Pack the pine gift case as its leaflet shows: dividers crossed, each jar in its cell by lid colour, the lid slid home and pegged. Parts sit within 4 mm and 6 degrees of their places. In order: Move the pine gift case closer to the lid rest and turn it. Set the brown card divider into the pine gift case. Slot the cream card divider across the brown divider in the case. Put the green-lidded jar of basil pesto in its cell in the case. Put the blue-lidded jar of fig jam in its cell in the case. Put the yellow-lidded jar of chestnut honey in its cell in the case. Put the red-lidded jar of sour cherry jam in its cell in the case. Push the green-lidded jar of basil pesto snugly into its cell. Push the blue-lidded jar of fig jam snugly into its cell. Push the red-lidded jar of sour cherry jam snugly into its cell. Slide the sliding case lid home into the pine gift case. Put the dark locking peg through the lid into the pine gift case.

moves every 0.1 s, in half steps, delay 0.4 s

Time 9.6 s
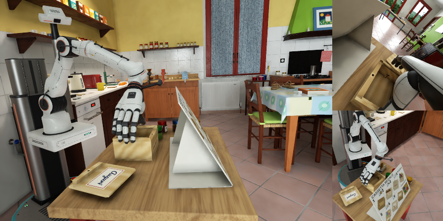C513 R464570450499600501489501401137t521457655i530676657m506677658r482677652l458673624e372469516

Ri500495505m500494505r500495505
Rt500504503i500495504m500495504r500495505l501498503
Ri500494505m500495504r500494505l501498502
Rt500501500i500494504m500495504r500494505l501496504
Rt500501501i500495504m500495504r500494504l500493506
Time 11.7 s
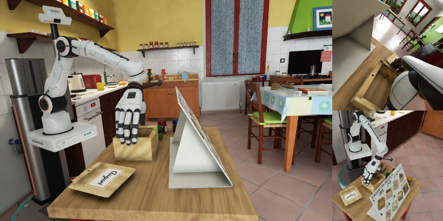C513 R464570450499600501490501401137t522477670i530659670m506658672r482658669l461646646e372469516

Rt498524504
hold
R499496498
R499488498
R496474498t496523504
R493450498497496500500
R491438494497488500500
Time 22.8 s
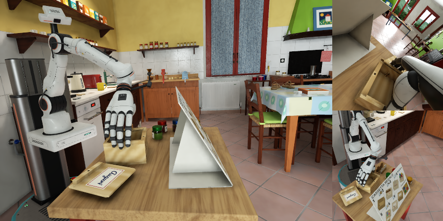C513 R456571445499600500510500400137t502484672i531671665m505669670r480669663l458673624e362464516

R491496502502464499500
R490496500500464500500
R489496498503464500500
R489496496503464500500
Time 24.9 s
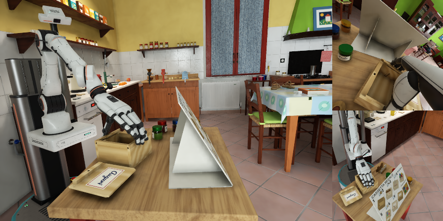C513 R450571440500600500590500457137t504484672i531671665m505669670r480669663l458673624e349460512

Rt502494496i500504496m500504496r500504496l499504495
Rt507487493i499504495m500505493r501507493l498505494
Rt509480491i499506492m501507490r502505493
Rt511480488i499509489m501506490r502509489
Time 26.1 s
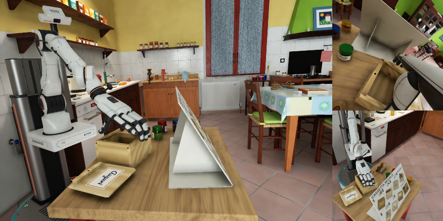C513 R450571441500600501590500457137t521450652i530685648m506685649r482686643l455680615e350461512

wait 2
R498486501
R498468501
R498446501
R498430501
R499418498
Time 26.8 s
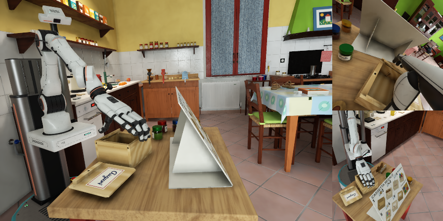C513 R450571441500600501590501457137t521450651i530683649m506683651r482684645l455680615e349460512

R497420500l501499502
R498448501
hold
R500498500
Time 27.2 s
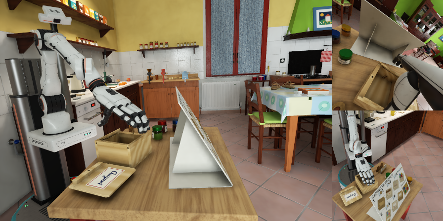C513 R450559441500600501590500457137t521450651i530683649m506683651r482684645l455680615e345459515

hold
hold
Rt500502503i499497505m500492503r500499501
Rt501510511i496488514m499454510r499472512l500495506
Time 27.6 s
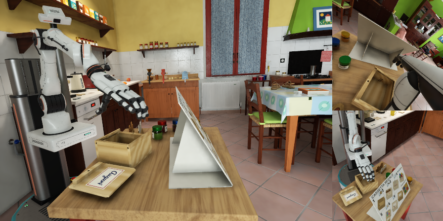C513 R450550441500600501590500457137t521450651i530683649m506683651r482684645l457677619e344458517

Rt502521519i494479520m500404492r500413507l504448530
Rt500528519i493472520m502399463r503385467l510396513
Rt501523513m504433452r504411442l512390463
Rt500514506i498485507r504463451l509436437
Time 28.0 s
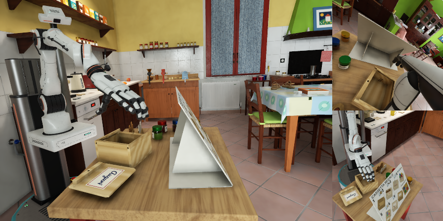C513 R450550441500600501590500457137t521453655i528679655m506668656r482677649l457676621e344458516

R498498501t500506502m501494487r502492475l503483458
Rm500497492l501499488
R498498507t499507502i500497501m500498494r500499494l501501494
R496498538499494498500t499512502i500493502
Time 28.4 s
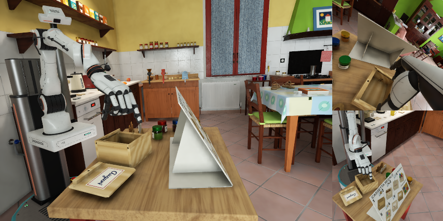C513 R450550441500600501590500457105t522482675i521652675m508565614r485559605l469555601e344458516

R494498578498488497500t500516501i500488502
R493498600498486497500t500512500i500485501
R491498604498484497500t500509499i500488500
R492502599499484498500t500510500i500490500
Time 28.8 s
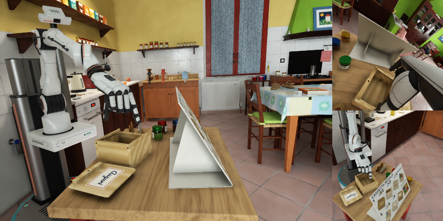C513 R450550444500600501591500459093t521490677i521646677m508562606r486557594l470556585e343458518

R492504599500484497500t500514500i500489500
R492508599500484497500t500513500i500489500
R492510599500484497500t500511500i500490500
R492512599500484497500t500510500i500489500
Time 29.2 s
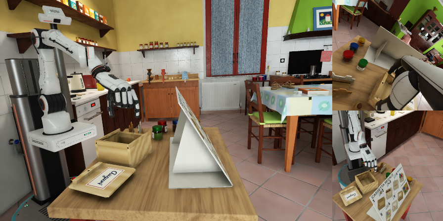C513 R448550465503600498595497469069t522506677i522628678m508562606r486557594l470556584e333455528

R492516599502484496500t500509500i500489500
R492518599502484496500t500509500i500488500
R493522593502484496500t500509500i500487500
R494532578502488496500t500509500i500487500
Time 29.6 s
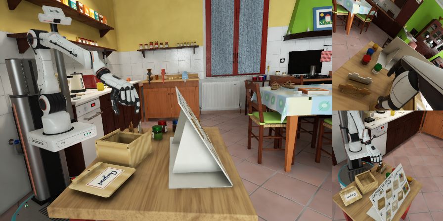C513 R447553486506600497598494481046t522521677i522614678m508562606r486557594l470556584e323455534

R495542554502492499500t500510500i500487500
R498532527t500510500i500493500
R500514510t500510500i500493500
Rt500505499i500492498m500500499r500500499
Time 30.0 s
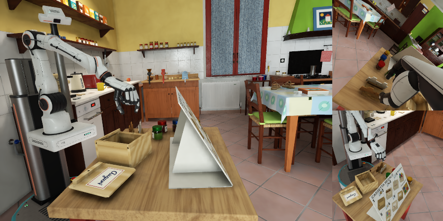C513 R445558506509600497599491491027t522532677i522599679m509562605r486557594l470556584e317456536

R497496500502500499500t499500500i500497500m501500500r500501500
R497498500t500501499i500497499m501500500
Rt500510497i501490497m500500497r500501497l500500498
Rt500502500i500501500m499500500r500499500l500499500
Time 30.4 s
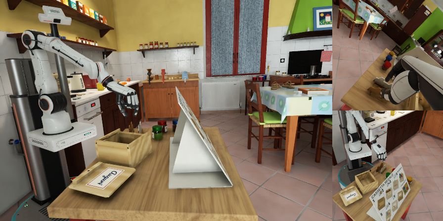C513 R445562510509600497599491493010t522544677i522588678m509562605r486557594l470556584e318456535

Rt500503499i500497499m499500499r500500499l500500499
R502498499t501507498i501494498m500500496r500501496l500501497
Rt500498501i499504501m500500501r500500501l500500501
hold
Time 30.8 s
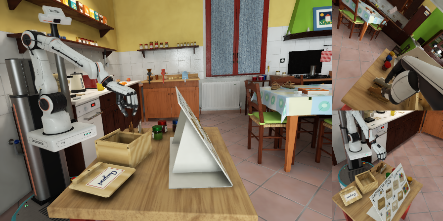C513 R445562510509600498599491493001t522549675i523581676m509562603r486557592l470556583e317456535

Rr500500503l500500502
Rl501500501
hold
R499510498
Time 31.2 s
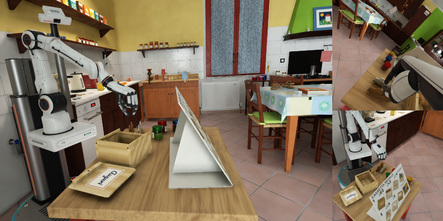C513 R445562510509600498599491493005t522548676i522585677m509562604r486557593l469555584e318456535

R499532496
R499546496
R498546497
R497536500
R497528500
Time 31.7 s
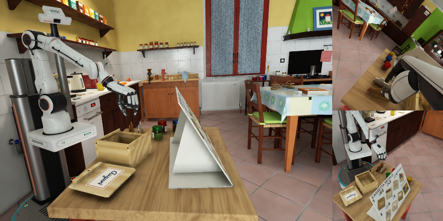C513 R445564510509600498599491493008t521545676i522587678m509562605r486557594l470555585e319456535

R498516501
R500506500
R499500498
hold
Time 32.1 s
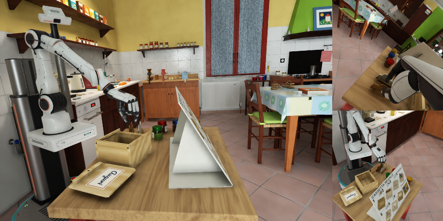C513 R445573509509600498599491493008t521545676i522587678m509562605r486557594l470555585e325455533

hold
Rt500505500i500496500
hold
Ri501496500
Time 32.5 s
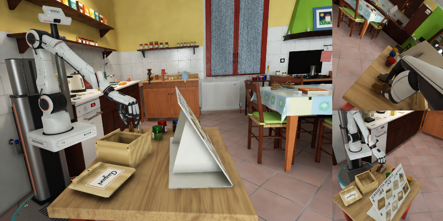C513 R445575509509600498599491493008t521545676i522587678m509562605r486557594l470555585e325455533

Rt500504500i501496500
Ri501496500
Rt500504500i500496500
Rt500504500i500496500
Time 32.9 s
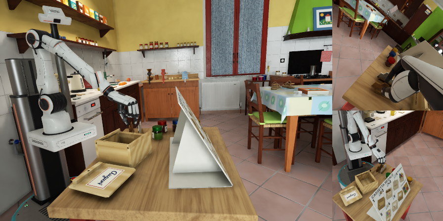C513 R445575509509600498599491493002t521550676i522583678m509562605r486557594l470555585e325455533

Rt500504500i500496500
Rt500504500i501495500
Rt500502499i500498499
Rt500508497i501491497m500500497r500500498l500500498
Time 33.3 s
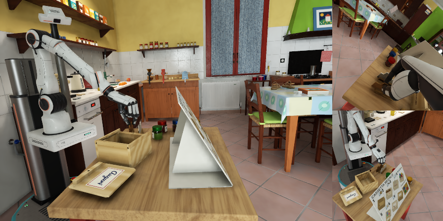C513 R445575509509600498599491493000t522554676i523579678m509562605r486557594l470555585e325455533

Rt501515494i502485493m500499495r500500496l501500496
Rt502518494i503483493r500500496
Ri503483493m500500495r500500496l501501496
Rm500500495r500500496l501501496
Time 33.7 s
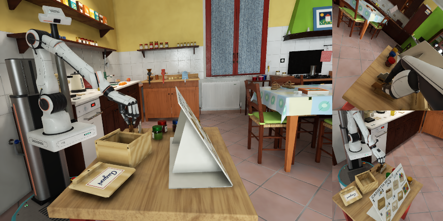C513 R445575509509600498599491493000t522555677i523577678m509562605r486557594l470555585e325455533

Rr500500496
Rm500500496r500501496l500501497
R500492500m500500496r499501496l500501497
R500474500502498499500
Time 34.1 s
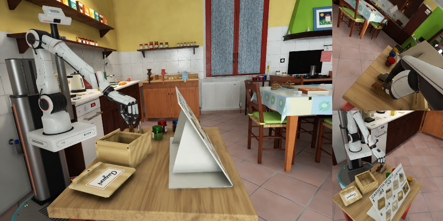C513 R445575509509600498599491493000t522557676i523576678m509562599r486557588l470556580e325455533

R499452496m500500496r499501496l500501497
R498430484500498500500
R497422467498492501500m500501497r500502498l500501498
R497432450500482500500
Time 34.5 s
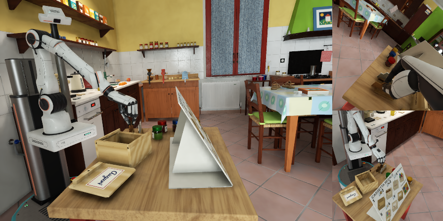C513 R445574509509600498599491493000t522557676i523576678m509562594r486558583l470557575e324455533

R499444438501476502500m500502498r500502499l500501499
R499444428501472502500
R497440417501468502500
R497442407501466502500
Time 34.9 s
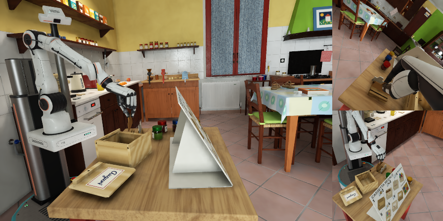C513 R445559505510599498599490498000t522557676i523576678m509563590r486559580l469559573e319456536

R498448401501464502500
R498464398501464502500
R497478397501462502500
R497498397501462502500
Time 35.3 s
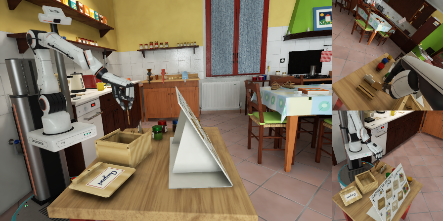C513 R445546489510599500597490520000t522557676i523576678m509564589r486560580l469559572e328455531

R498512394501462502500
R497522397501462502500
R498526404500464500500
R498538424500472500500
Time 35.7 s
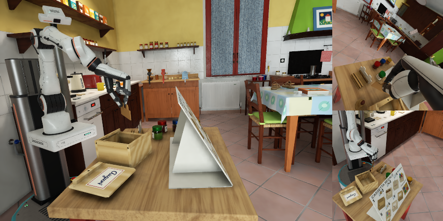C513 R445539468510599503588490546000t522557676i523576678m509564589r486560580l469559572e343458515

R497548450500482503500
R498536474
R500514490500498500500
hold
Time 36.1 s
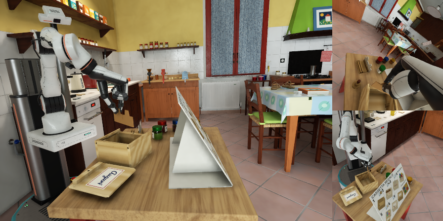C513 R445544446509599506573490568000t522557676i523576678m509564589r486560580l469559572e356469495

hold
R498498501497500500500
hold
R497506502
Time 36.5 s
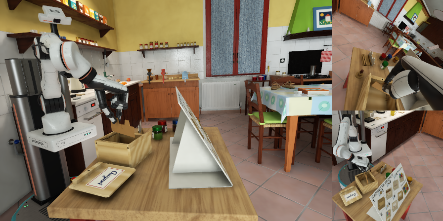C513 R445550441508599507569490572000t522557676i523576678m509564589r486560580l469559572e359472490

R497526502499500496500
R496540501498498494500
R493538498498490497500
R494534495499480498500
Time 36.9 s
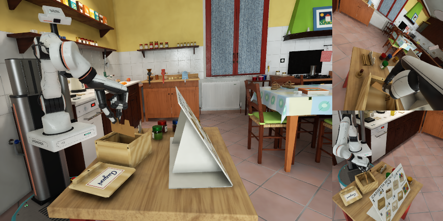C513 R445550441508600506569491572000t522557676i523576678m509564589r486560580l469559572e359472491

R495528494500472500500
R495526494500470500500
R496522495500480500500
R497522500500490503500
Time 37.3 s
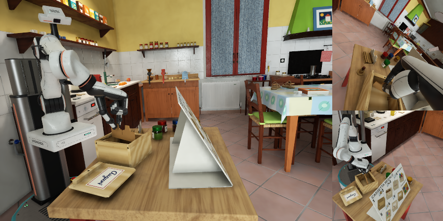C513 R444558441510599505564490576000t522557676i523576678m509564589r486560580l469559572e360474488

R498524501
R498520501
R497508500
R498500501
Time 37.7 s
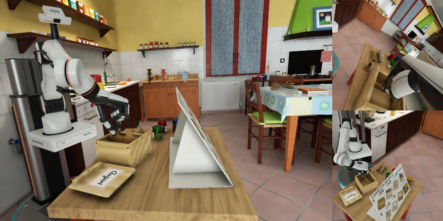C513 R443564439510599507550489586000t522557676i523576678m509564589r486560580l469559572e364479484

hold
R498498501
hold
hold
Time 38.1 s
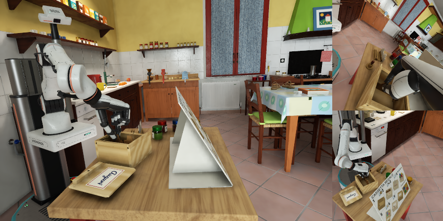C513 R443567440508599507549490586000t522557676i523576678m509564589r486560580l469559572e365480483

hold
R497496502
hold
R498498501
hold
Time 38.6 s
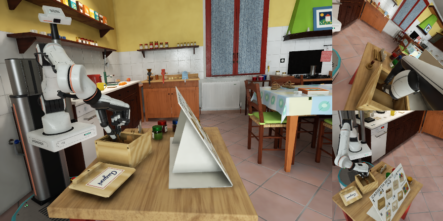C513 R443567440508599507549490586000t522557676i523576678m509564589r486560580l469559572e365480483

hold
R498506501
R498516501501500502500
R498522501502500503500
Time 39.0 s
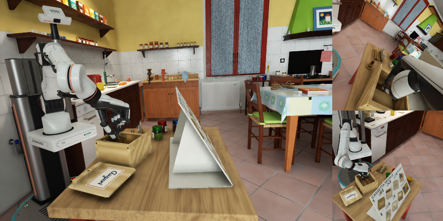C513 R443567440508599507549490586000t522557676i523576678m509564589r486560580l469559572e365480483

R500522500502500503500
R500522500
R500520500501502502500
R498512501
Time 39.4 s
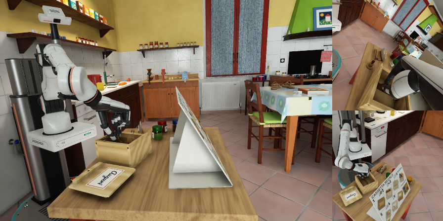C513 R443570440507599507550490586000t521557676i523576678m509564589r486560580l469559572e366482482

R498504501
hold
hold
Rt502510497i502490497
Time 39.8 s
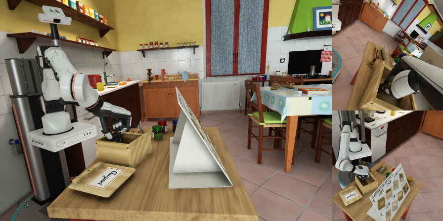C513 R443574440506599509551490586000t522557676i523576678m509564589r486560580l469559572e367484481

Rt500502499i500498499
Rt500499500i500501500
Rt500498500i500501500
Rt500498500i500502500
Rt500498500i499502500
Rt500492500i498508500m500498504r500499502l501498503
Rt500491500i499509500m500499506r500499505l500498505
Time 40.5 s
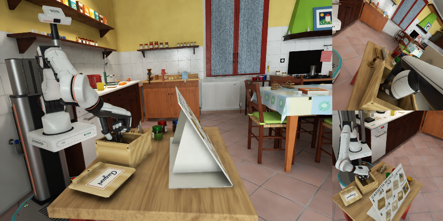C513 R443574440506599509551490586000t521555676i523578678m509564589r486560580l469559572e367483481

Ri499508500m500498511r500496507l501497508
Rr500498509
Rm500501506l501500504
Rm500500503r500501505l501500502
Rm500500503r500500503l500500502
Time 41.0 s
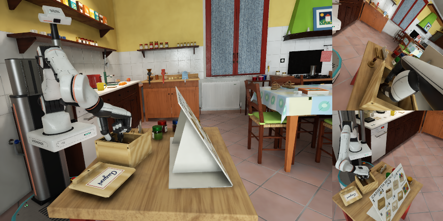C513 R443575440506599509551490586006t521547676i522585678m509563594r486559583l469557576e367483481

Rm499500503r500500503l500500502
Rm499500503l500500502
hold
Rl501499501
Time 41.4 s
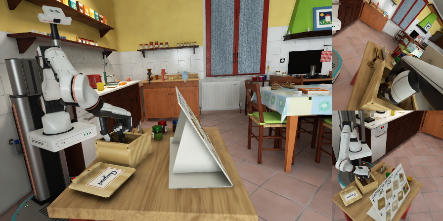C513 R443574440506599509551490586009t521545676i522588678m509562602r486557592l470556582e367483481

R498494501
R498480501
R498460501i501500500
R500434503
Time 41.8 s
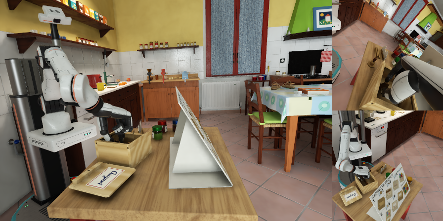C513 R443574440506599509551490586009t521545676i522588678m509562605r486557594l469556584e367483481

R502424513500504500500
R507444535500514500500
R512470559500524500500
R514482572500532500500
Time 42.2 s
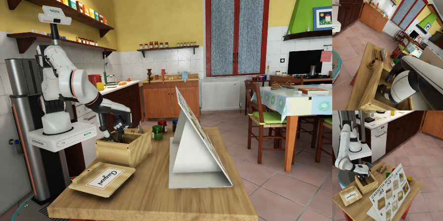C513 R443566440506599508550490586009t521545676i523588678m508562605r486557594l470555584e366481482

R515486579500536500500
R514488582499536498500
R516488584500536497500i499500500
R516488584500538497500
